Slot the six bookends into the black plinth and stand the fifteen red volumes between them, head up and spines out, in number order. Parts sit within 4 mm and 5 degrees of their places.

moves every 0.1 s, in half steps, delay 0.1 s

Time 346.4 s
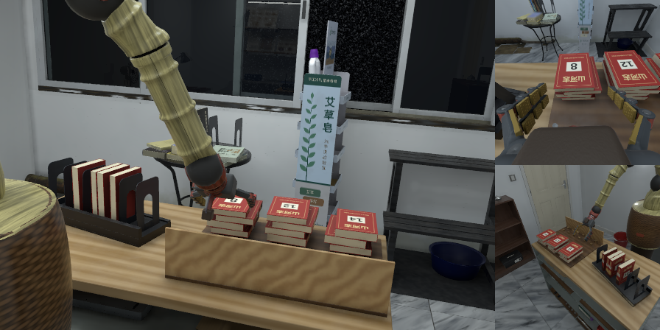C515 R491609547517558580598500479124e431480462

R492496501
R492496501
hold
R498496498
hold
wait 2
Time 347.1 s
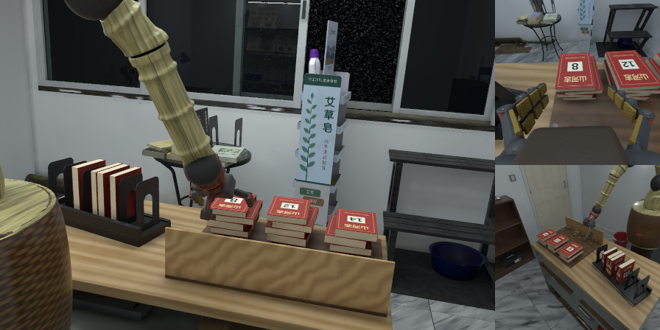C515 R490609547517558580598500479124e430480462

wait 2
R496502504500500500504
R497508510
R498520520
R499526528
R499532536
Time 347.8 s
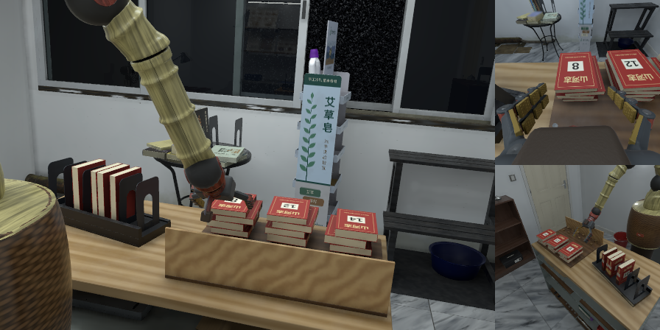C515 R490613551516558580598501479124e432484465

R500530538
R501526534
R500518526
R500510518
R501504510
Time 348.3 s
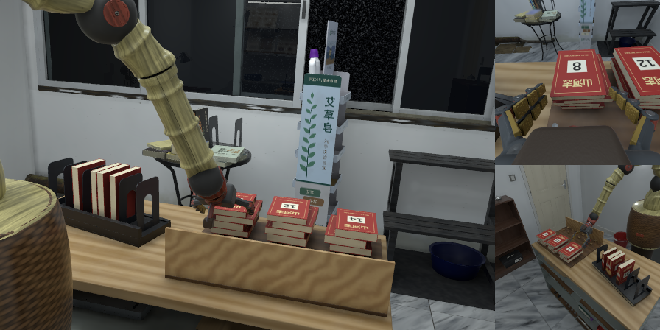C515 R491620559516558580598501479128e433490470

hold
hold
hold
R498498498500500500460
R498498498500500500460
R498496498502500500460
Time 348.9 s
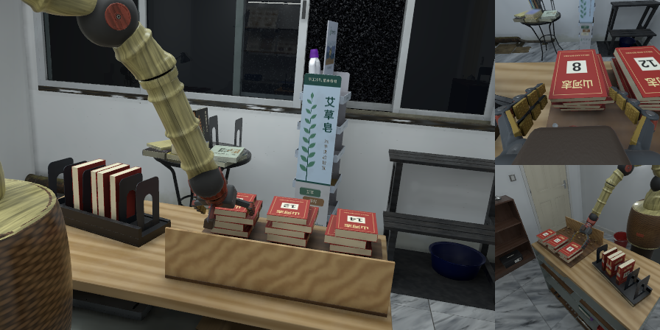C515 R491621560517558580598501479128e434492471

hold
hold
R498496498500500498460
R496496498500500498460
R496496498500500500490
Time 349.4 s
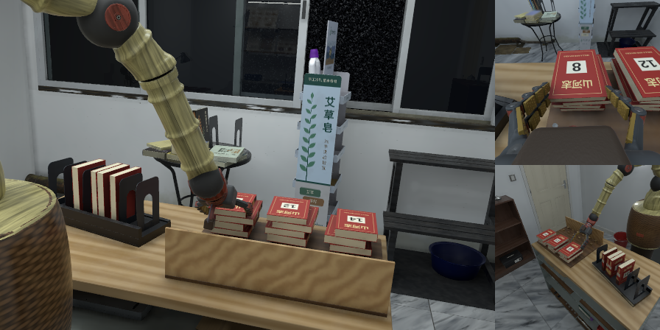C515 R491621560517557580598500479113e433492471

R498498498500500500490
R498498498500500500490
R498494500498500500500
R498492500494500501500
R498484500490500501500
R498476502484500504500
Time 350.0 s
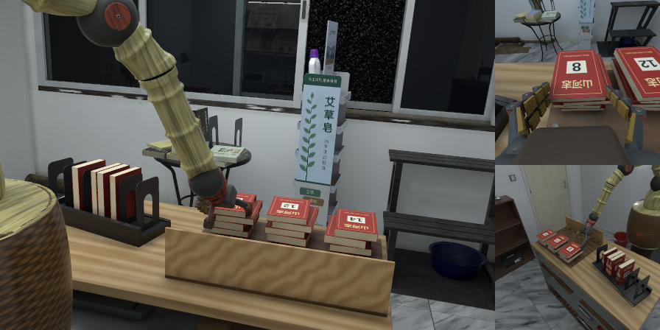C515 R491620560516559579598501479113e433490471

R499466506478500504500
R499458510473500507500
R499454512469500507500
R501448514465500507500
R502450516465500507500
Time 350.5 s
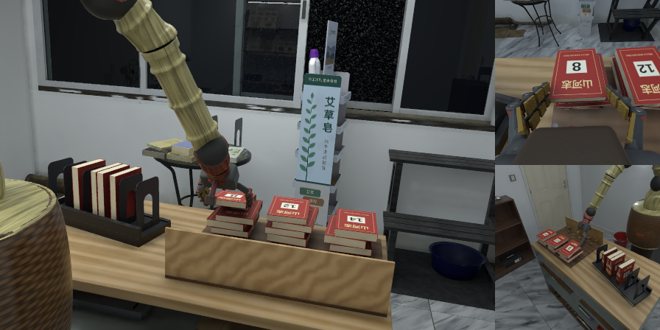C515 R491613562513576564598500479112e434473478

R504454518469500507500
R502460518473500507500
R502462518474500506500e515466547
R500460520474500506500
R502460522472500505500
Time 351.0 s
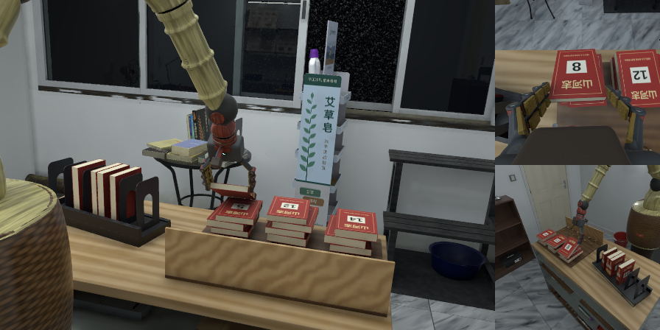C515 R492604567508591541598501479112e438458490

R500456522470500505500
R500448526468500505500
R496436526470498505500
R484430522470494503500
R469424517474486498500
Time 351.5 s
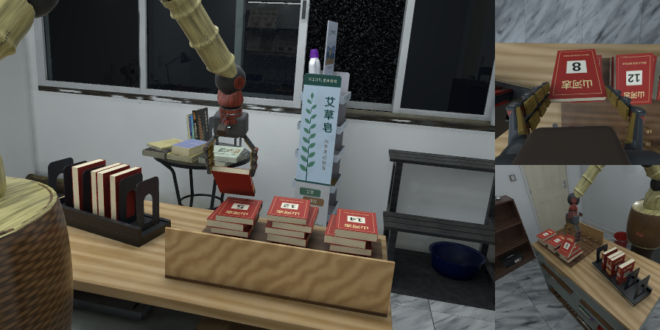C515 R492592573503599516598500481112e435457498

R455418512477480494500
R436418508479474492500
R424418505481470492500
R414422504481468492500
R408430503481466490500
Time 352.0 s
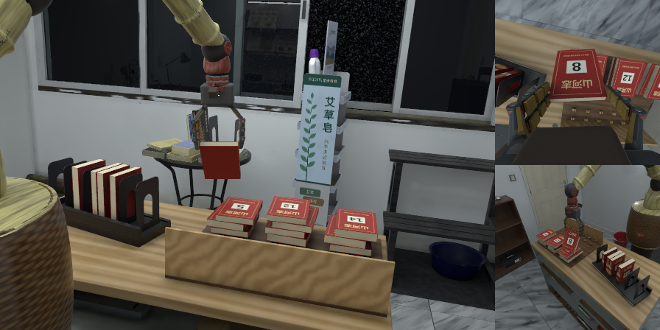C515 R479573576508600498600492502112e422448500

R402440503479464490500
R396448504479464490500
R392456504479464492500
R390464504479464492500
R388468505479464490500
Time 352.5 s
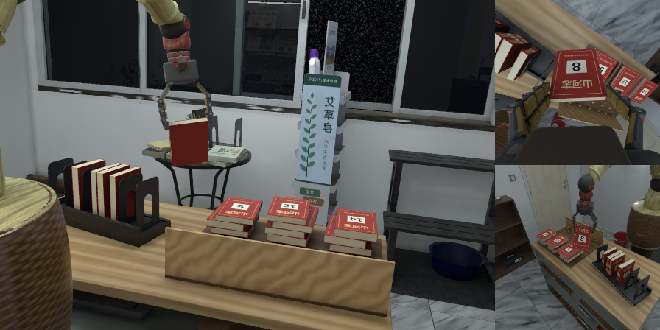C515 R455561578519597485593487534112e405441501

R386472503481464490500
R386472505481464490500
R388474503481464492500
R390480504479464492500
R390484504481466492500
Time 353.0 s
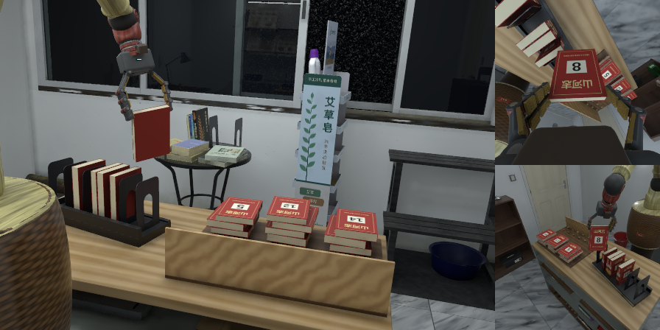C515 R427555579534591477576487563112e387439503

R392490506481466492500
R396496504483466492500
R408504503483470492500
R422510501485474493500
R440510502489480495500
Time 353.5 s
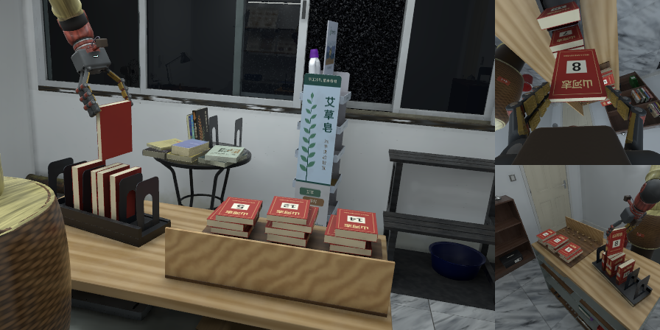C515 R403554581547585475556493583112e375441506

R458510502494486497500
R476508498496492498500
R490506497
hold
hold
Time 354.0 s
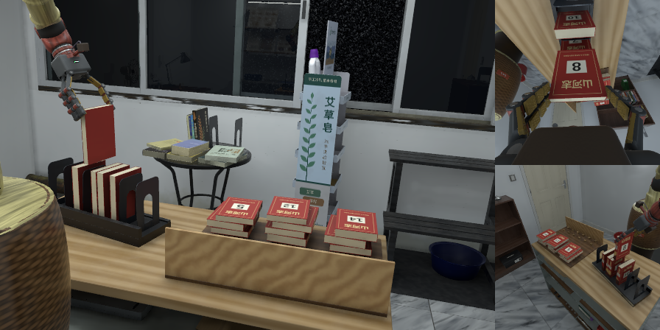C515 R392558582553581475546497589112e368445508

hold
hold
hold
R504496496
R506496495
hold
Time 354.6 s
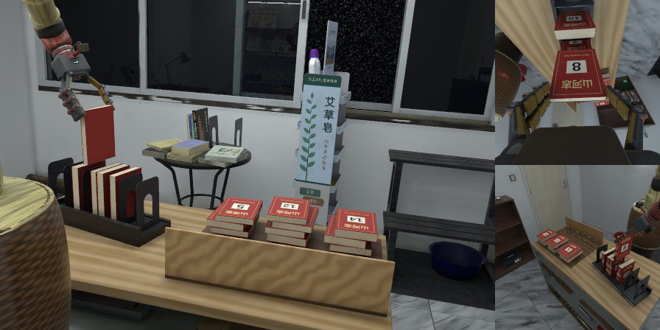C515 R393558582552582475546497589112e368444508

hold
hold
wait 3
R502500498
R502506498
R500520498500498498500
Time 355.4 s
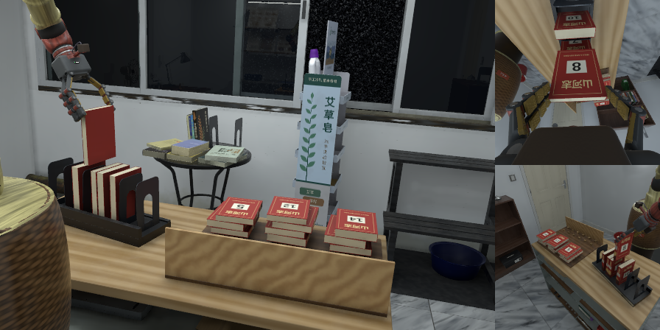C515 R393559582552582475546497589112e368445509

R498534498
R496554498502500498500
R498566498
R502576496
R506582495
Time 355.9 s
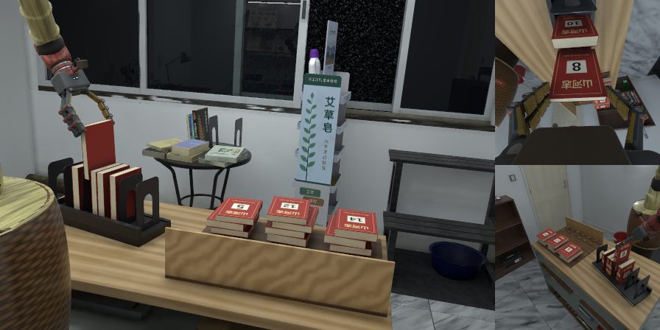C515 R392573582554581476546496589112e366452514

R507586493
R507584493
R506574495
R504566496
R504550496
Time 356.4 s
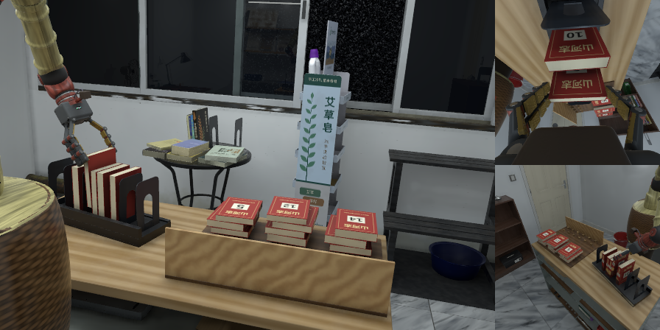C515 R393594581554581476546496589112e366463522

R504538496
R502524496
R502516496
R502508498
hold
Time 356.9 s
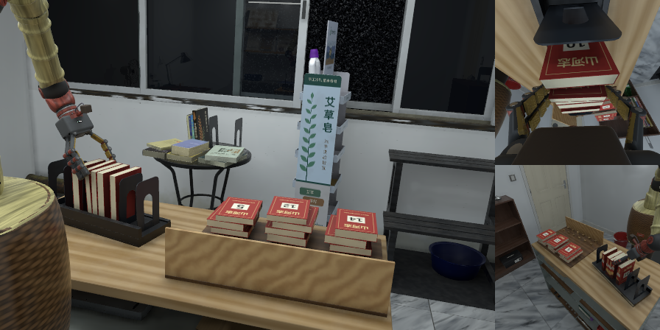C515 R394601581554581476546496589112e366468524

R502498498
hold
hold
R502498498500500500511
R502496498
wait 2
